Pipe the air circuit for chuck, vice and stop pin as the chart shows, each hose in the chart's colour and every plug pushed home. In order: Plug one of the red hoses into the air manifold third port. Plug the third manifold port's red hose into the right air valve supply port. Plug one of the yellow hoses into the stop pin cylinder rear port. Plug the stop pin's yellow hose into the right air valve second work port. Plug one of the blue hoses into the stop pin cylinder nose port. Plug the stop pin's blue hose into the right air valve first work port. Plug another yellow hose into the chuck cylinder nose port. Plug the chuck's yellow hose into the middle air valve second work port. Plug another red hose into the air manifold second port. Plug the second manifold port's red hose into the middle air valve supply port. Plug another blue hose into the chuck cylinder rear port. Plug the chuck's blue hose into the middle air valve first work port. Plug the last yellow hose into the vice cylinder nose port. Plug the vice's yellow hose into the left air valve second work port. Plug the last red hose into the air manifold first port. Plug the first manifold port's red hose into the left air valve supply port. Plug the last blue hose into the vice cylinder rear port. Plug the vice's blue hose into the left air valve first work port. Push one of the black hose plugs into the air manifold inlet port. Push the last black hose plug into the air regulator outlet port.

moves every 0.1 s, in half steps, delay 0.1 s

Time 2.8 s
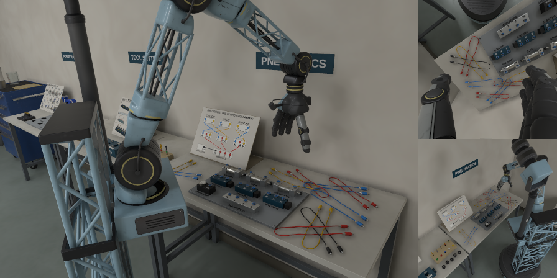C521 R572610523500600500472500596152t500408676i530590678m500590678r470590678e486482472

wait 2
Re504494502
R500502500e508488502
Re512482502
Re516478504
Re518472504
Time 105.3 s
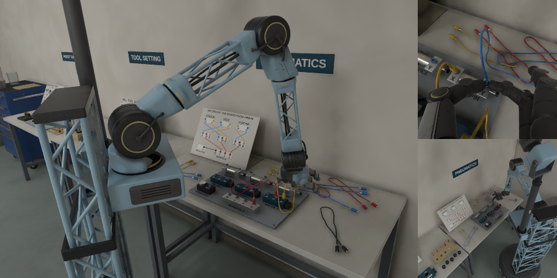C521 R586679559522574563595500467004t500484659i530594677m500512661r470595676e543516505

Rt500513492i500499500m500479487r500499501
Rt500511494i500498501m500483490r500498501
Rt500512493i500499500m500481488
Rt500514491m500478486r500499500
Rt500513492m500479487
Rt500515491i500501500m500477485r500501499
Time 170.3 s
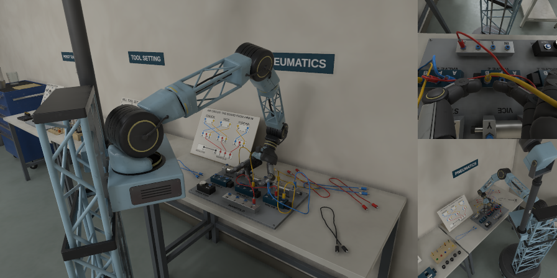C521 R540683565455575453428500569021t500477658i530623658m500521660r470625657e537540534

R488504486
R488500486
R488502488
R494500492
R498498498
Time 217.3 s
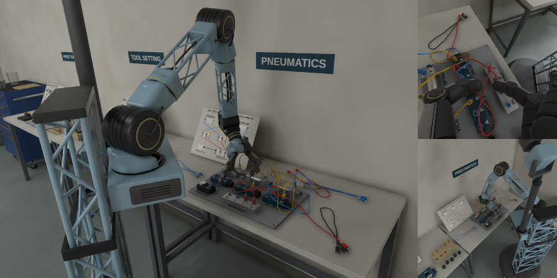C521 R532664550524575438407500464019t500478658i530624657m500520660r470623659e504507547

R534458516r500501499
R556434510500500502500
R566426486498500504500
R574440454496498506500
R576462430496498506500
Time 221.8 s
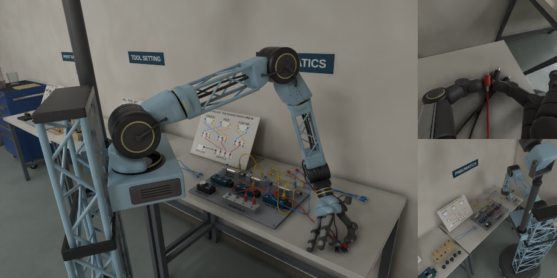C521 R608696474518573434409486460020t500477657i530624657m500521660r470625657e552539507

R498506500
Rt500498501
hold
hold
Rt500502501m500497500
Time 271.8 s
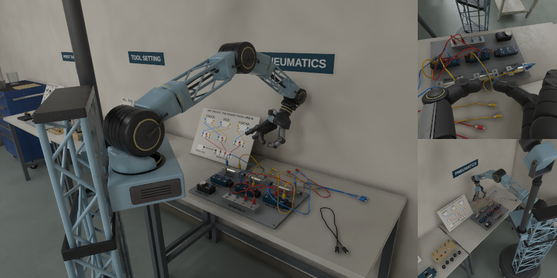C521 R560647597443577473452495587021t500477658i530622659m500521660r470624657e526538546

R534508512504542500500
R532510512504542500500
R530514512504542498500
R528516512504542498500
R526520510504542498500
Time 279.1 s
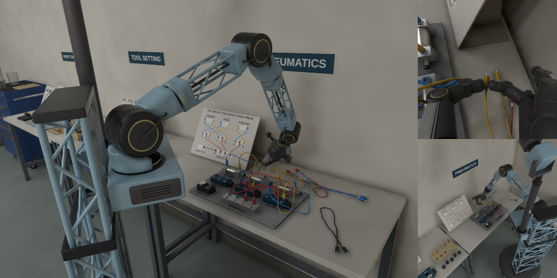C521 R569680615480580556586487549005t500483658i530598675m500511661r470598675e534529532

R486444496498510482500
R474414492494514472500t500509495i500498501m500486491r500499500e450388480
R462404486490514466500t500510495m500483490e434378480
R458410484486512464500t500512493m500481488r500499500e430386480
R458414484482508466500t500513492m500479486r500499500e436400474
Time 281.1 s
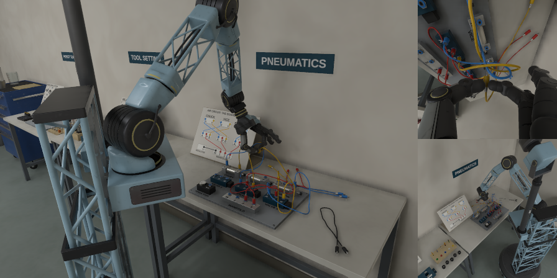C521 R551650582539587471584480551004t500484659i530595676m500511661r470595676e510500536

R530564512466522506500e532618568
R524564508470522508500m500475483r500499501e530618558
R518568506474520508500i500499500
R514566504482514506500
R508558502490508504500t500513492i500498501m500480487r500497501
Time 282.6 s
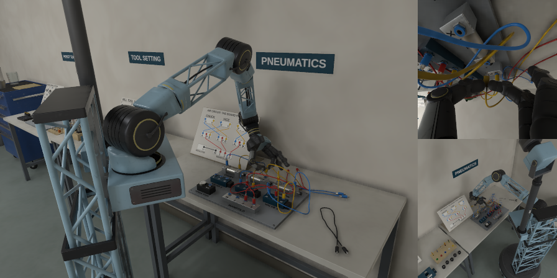C521 R558674584523577440593500536004t500484659i530593676m500511662r470594677e520535551

R498522500
R500522500
R502516500
R500512500
R500510500e494504506
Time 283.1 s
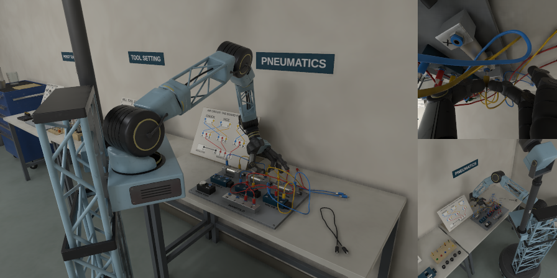C521 R557679584523577440593500536004t500483659i530593676m500511662r470594677e520539552

R500508502t500510494i500501500m500484490r500501500
R498506504t500511494m500482489
R498504508t500513492m500480487
R496502508t500514491m500477485
R496502510t500516490m500475483
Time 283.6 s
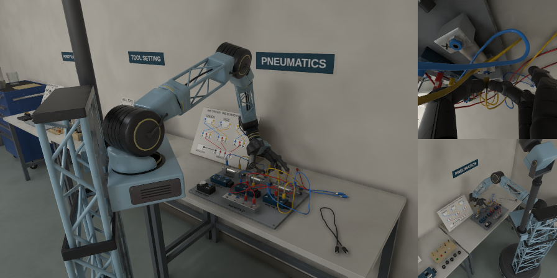C521 R557680585523577440593500536004t500483659i530595676m500511662r470595676e519540553

R496504510t500517490m500474482
R496506510t500517489
R498508506
R500512502
R500516500
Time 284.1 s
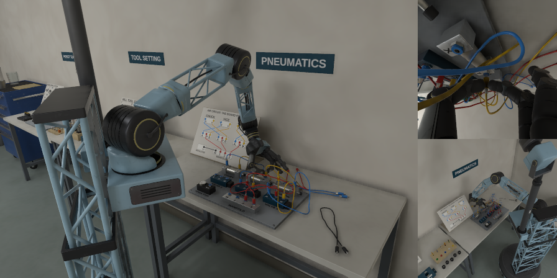C521 R557680586523577440593500536004t500483659i530594676m500511661r470595676e519541554

R500520502
R500522502
R500518500
hold
hold
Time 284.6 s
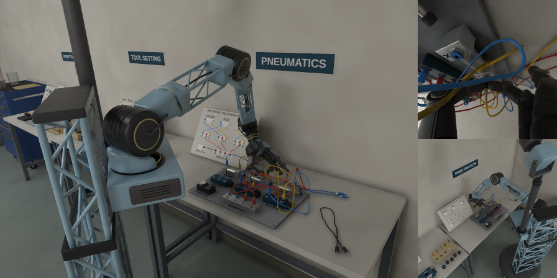C521 R556682587523577440593500536004t500483659i530594676m500511661r470595676e519543554

hold
hold
R502510498
R502512498
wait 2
R502508500
R502502500
R502500500
R502498500
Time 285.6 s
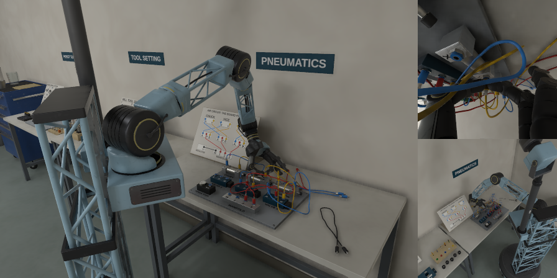C521 R556682587523577440593500536004t500483659i530594676m500511661r470595676e519543554

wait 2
R502504500
R500508500
Rt500512492i500508496m500482487r500508496
R498506500t500502497i500517491m500496495r500517491
Rt500495499i500526483m500507498r500528482
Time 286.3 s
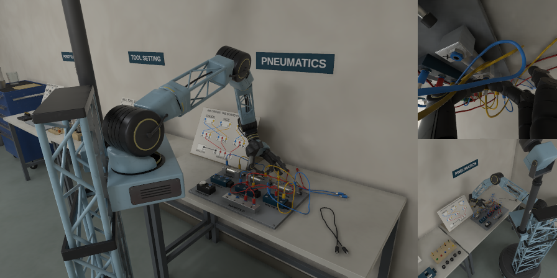C521 R556682587523577440593500536004t500483659i530598675m500511661r470598675e519543554

R498502500t500494500i500521486m500509499
R496488506t500494500i500515488m500510500r500512491
R494470512t500495500i500507495m500505501r500505495
R490450518t500498500i500504497
R482436518t500501500e480454500
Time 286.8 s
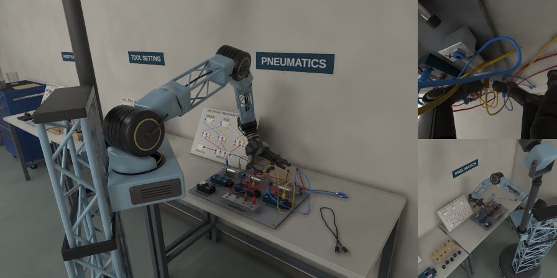C521 R556679588523577440593500536020t500477658i530624657m500520660r470622659e518540554

R468422512t500501500
R456420504r500501499
R468446500
hold
hold
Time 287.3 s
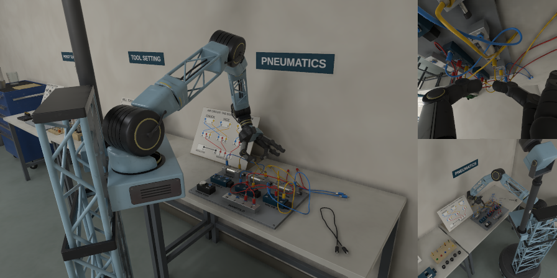C521 R548663590523577441593499536019t500478658i530625657m500520660r470624657e514528552

R502502498
hold
R500498498t500499500
R488486498500498498500t500498500m500502500
R466466496498494498500
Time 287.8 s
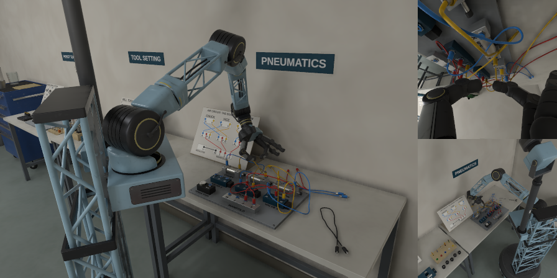C521 R548663590523577440593500536019t500478658i530625657m500520660r470624657e514527552

R454458494496484494500
R460466494494472490500
R470478496492464486500e442462518
R476482498492464482500e438466520
R478484496494464482500e438470520
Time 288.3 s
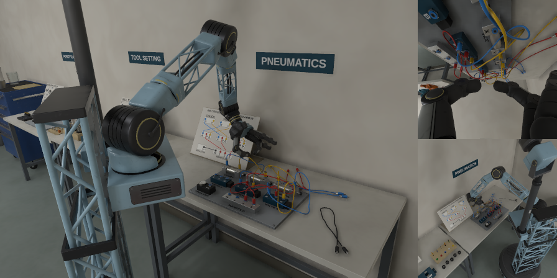C521 R540655589541572444584495554023t500476658i530625657m500522660r470624657e502516554

R478484496494464482500
R480484496494462484500
R478484496496462484500
R478484494498460484500
R478484494498460486500
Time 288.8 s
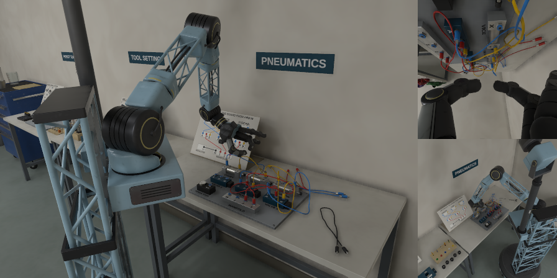C521 R535651589567562458561487578023t500476658i530625657m500522660r470624657e489509557

R478484494498460488500
R478482496498460490500
R480482500502460490500
R482480506504460490500
R490482512508462492500
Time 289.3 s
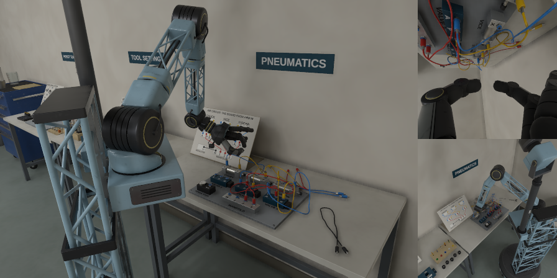C521 R530647589583554485528482594023t500476658i530625657m500522660r470624657e479501556

R496484518510462494500
R504486522512462496500
R508490526514460496500
R514492530516460498500
R518496532518462500500
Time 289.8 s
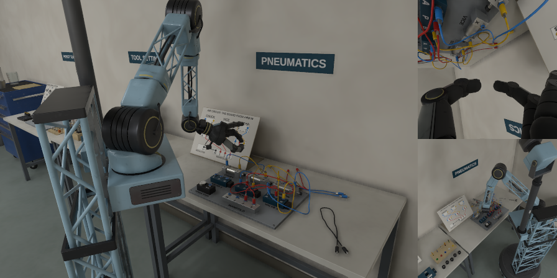C521 R530643595585549519495472596023t500476658i530625657m500522660r470625657e478497553

R524496532520464504500
R524498532520464506500
R526498534522462506500
R528500536522462506500
R530502536522464508500
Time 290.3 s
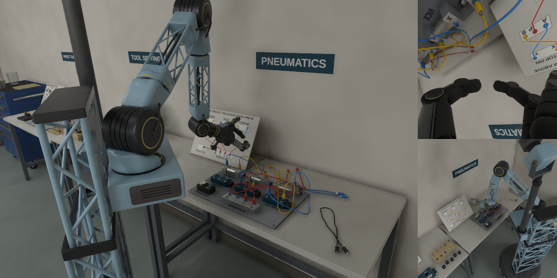C521 R536642604572546552468456584023t500476658i530625657m500522660r470625657e490497548

R532504534522464510500
R534506536522462508500
R536508536522462508500
R536510536520462508500
R536510534520460506500
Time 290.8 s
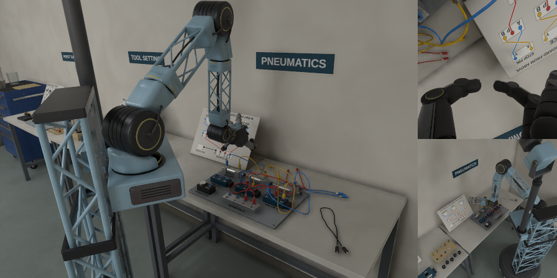C521 R542644614550538578449441562023t500476658i530625657m500522660r470625657e509504540

R538516532518460504500
R538520532516460502500
R538522530512458500500
R538524526510458496500
R538526522508458494500
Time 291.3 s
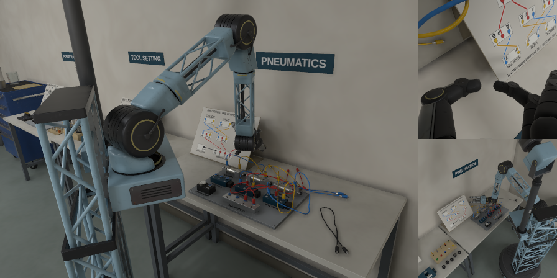C521 R550648623520528594433434534023t500476658i530625657m500522660r470625657e526517534

R536528522506458492500
R534528520502458488500
R534528518500460486500
R532528514496462484500
R528530512494464482500
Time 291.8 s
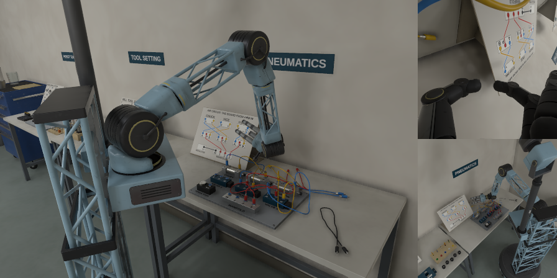C521 R557655628488526596420440506023t500476658i530625657m500522660r470625657e533530534

R524528512492464480500
R522528510492466480500
R522526510490468478500
R520526510488468478500
R518524510486470476500
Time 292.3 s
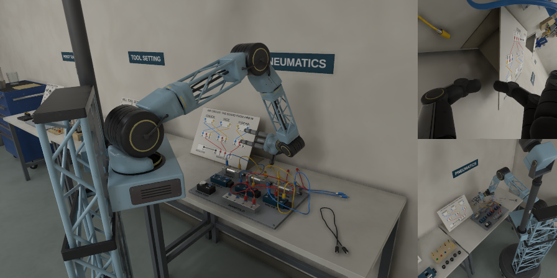C521 R563662630466537587412455484023t500476658i530625657m500522660r470625657e533540539

R516524508486472476500
R516522510484472474500
R516524508484472474500
R514524510482474474500
R512524508482474472500
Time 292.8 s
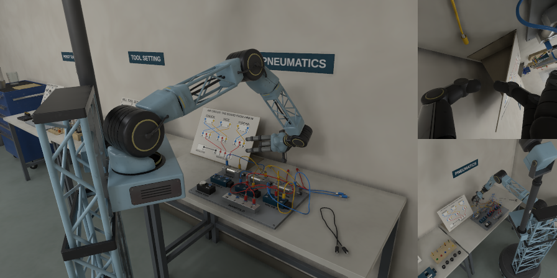C521 R567669632455555570411471466023t500476658i530625657m500522660r470625657e528546547

R510522508482476472500
R508524508482476472500
R508530508482478474500
R508538508482478474500
R506534506486484480500
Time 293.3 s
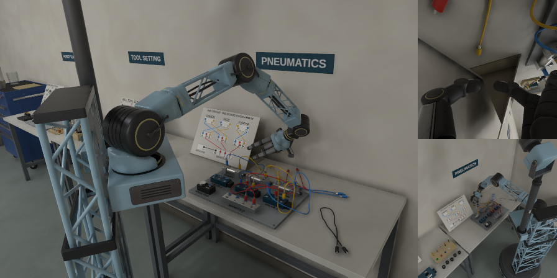C521 R569676634457575551415485450023t500476658i530625657m500522660r470625657e520552555

hold
hold
R500500498
hold
hold
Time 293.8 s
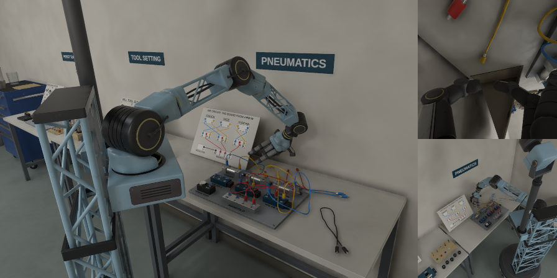C521 R570680634460580545417488446023t500476658i530625657m500522660r470625657e519554557

R502502498
R504518496
R506536496
R506548496498502500500
R506548496
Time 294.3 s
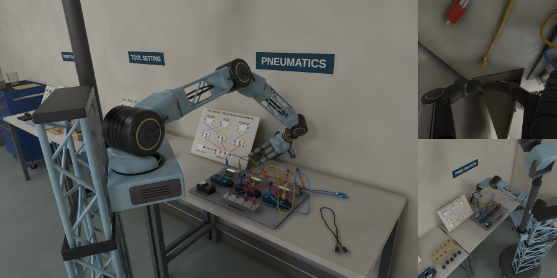C521 R571685634460580545417488446023t500476658i530625657m500522660r470625657e520559557

R502544498
R502538500
R500528500
R500520500
R498512498
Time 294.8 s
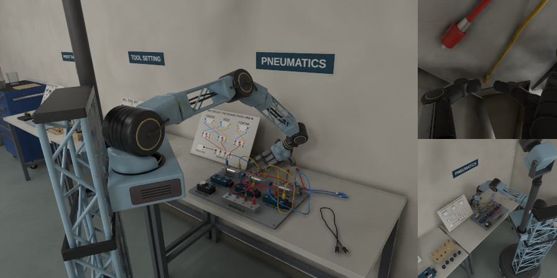C521 R571694634460580544416488447023t500476658i530625657m500522660r470625657e521567557

R500508500
R500502500
hold
hold
hold
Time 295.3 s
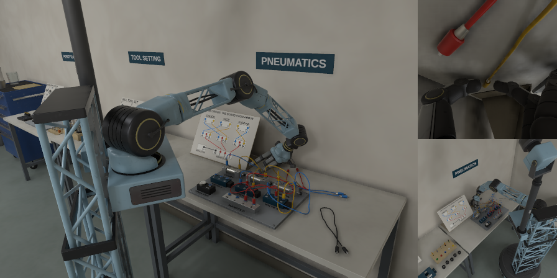C521 R571696633460580544416488447023t500476657i530625657m500522660r470625657e521567557

R500502500
R500504500
hold
Rt500499501i500499501
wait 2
Rt500503501i500499500m500496500
Rt500505501m500495500
Rm500495500
Rt500504500i500502498m500495500
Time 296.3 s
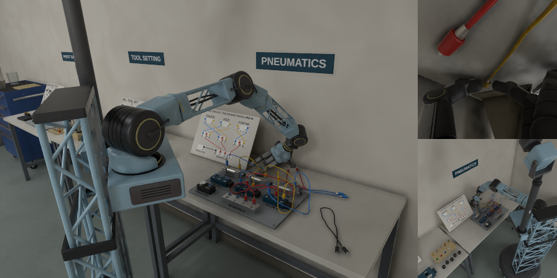C521 R571696634460580544416488447015t500480658i530620661m500518660r470625657e521568557

Rt500503500m500495500
Rt500503500m500495500
Rt500503500m500495500
Rt500499501m500499500
Rt500501499i500503498m500495497r500498502
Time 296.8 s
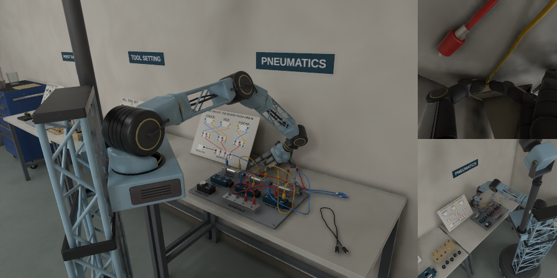C521 R571696633460580545416488447007t500483658i530621660m500513661r470625657e521567557

R498504500i500501499r500497503
R500500500t500503498m500494497r500496504
R500492500t500503499i500498502r500495505
R500484500i500496503m500495498r500494505
R498476500t500504498i500495504m500494497
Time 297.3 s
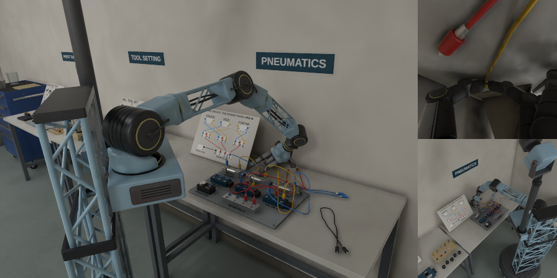C521 R571695634460580545416488447006t500482658i530621661m500511659r470619662e521566557

R498468498t500505498m500493497
R500460498i500493505m500492496r500495504
R502448500t500506497i500492506r500493505
R500438500i500492505m500490495r500492505
R500448498t500507496i500492505
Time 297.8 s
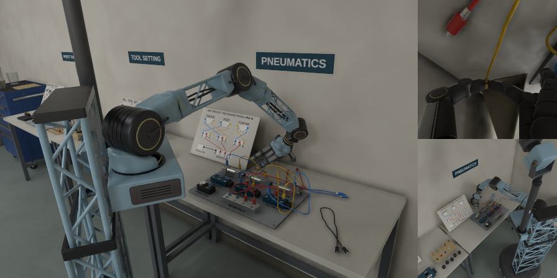C521 R571684634460580545416488447005t500482658i530611668m500511659r470610668e519557557

R500470498t500508496i500493504m500489494r500494504
Ri500492505m500488494r500492505
Ri500492504m500489494r500492505
Rr500496502
Ri500496502r500498501
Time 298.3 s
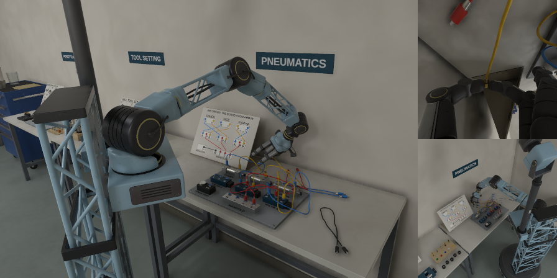C521 R571680633460580544416488447005t500483658i530599674m500511660r470601674e519554557

Ri500496502r500498501
hold
R498480498504506496500e486470506
R494446496508514488500e450424520
R492416496510522480500m500488493r500499500e424384522
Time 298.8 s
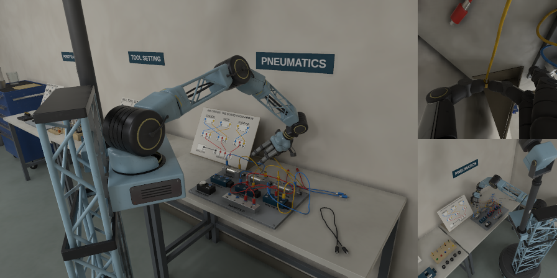C521 R571676633465580548414492450005t500483658i530595676m500511660r470599675e515548558

R488406494510524476500t500510494m500486492
R490408492508526474500t500512493m500483490r500499500
R488406490506524470500t500513492m500481488r500497501
R484400492504524466500t500514491m500480487
R480396492502522464500t500515491i500501499m500479487r500499500
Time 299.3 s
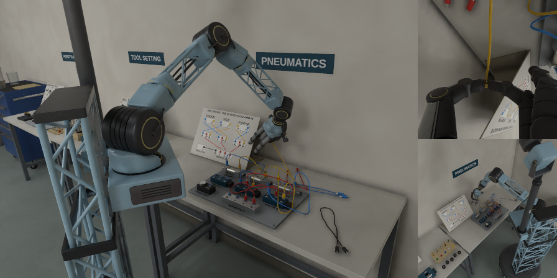C521 R569652632496581559406517470005t500483659i530595676m500511660r470596676e496515558

R478398488500522464500m500478486
R468398480496522464500t500516490e386398476
R456402470492522466500m500477485e376406474
R440414460486520468500
R430430450482518472500t500517489i500499501r500499501e388422458
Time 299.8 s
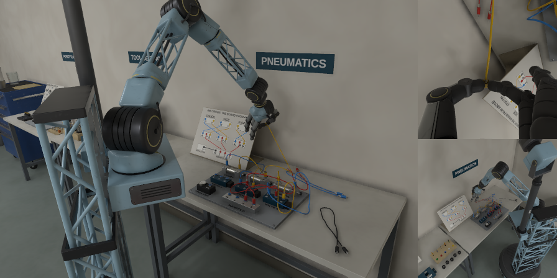C521 R560628625530579553411543486005t500483659i530596675m500511660r470596675e468490551

R420448442478518474500e402430452
R412464438474518478500e426434442
R410482438470516482500e468438434
R416492440468512486500
R418502438466512490500
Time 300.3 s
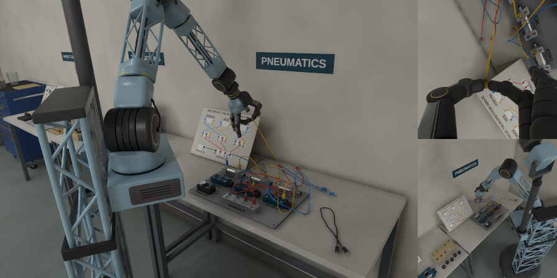C521 R540620609550581530418555486004t500483659i530595676m500511660r470595676e452474537

R414508436464512492500
R410520440460512496500
R418530444458512500500
R432542452458514504500
R442552460458514508500
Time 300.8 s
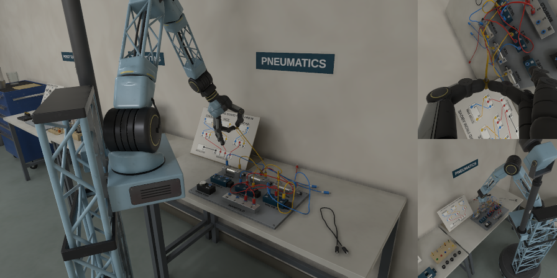C521 R520625593554584498418552476004t500483659i530595676m500511660r470595676e454472534

R452564470460514510500
R466572480460514512500e530566574
R478580488462516516500e542580580
R486584496466520518500
R494586498468520520500
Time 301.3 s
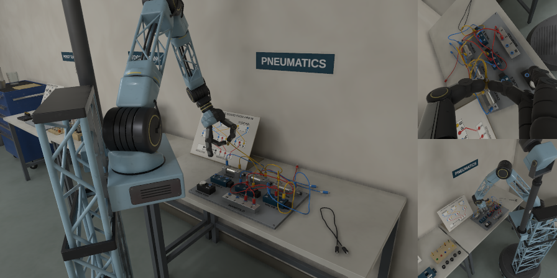C521 R510642587541584464409533473004t500483659i530595676m500511660r470595676e462488551

R498584498470520522500
R500582498472522524500t500515489i500499500m500478486r500499500
R500580500476522526500t500517488m500476484
R502580500478520524500
R502580498480516522500
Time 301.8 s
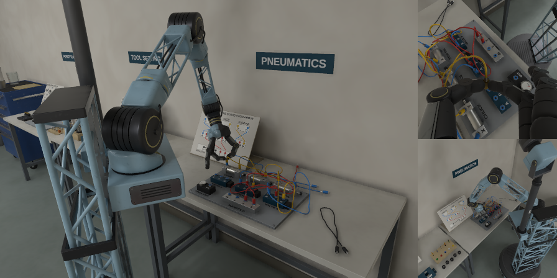C521 R509662586516578439401508485004t500483659i530594676m500511660r470594676e480514564

R500574498486510516500
R500562500t500515489m500478486
R500542500t500513491i500499500m500482489r500499500
Rt500512492m500484491
Rt500509494i500499501m500489494r500499501
